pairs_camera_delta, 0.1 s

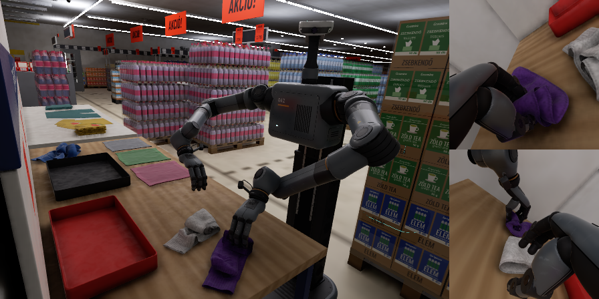R -102 142 1018, 12 99 -1, 45 -6 -89, 50, tips 17 13 123, 27 80 125, 6 80 125, -16 80 121. L 44 285 824, -17 98 6, 47 3 88, 15, tips 17 -35 122, 25 -65 124, 6 -66 124, -14 -63 121. Base. Camera 537, 4 -96 -29

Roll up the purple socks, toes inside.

R: position x=+0 y=+0 z=+0 grip=+1 thumb thumb_x=+0 thumb_y=+0 thumb_z=+0 index index_x=+0 index_y=+0 index_z=+0 middle middle_x=+0 middle_y=+0 middle_z=+0 ring ring_x=+0 ring_y=+0 ring_z=+0 | L: position x=+0 y=-7 z=-3 rotation rx=+7.0 ry=+1.5 rz=-3.9 grip=-15 thumb thumb_x=+0 thumb_y=-4 thumb_z=-1 index index_x=+0 index_y=+4 index_z=-1 middle middle_x=+0 middle_y=+1 middle_z=+0 ring ring_x=+0 ring_y=+2 ring_z=+0 | base forward=+0 left=+0 turn_left=+0.0
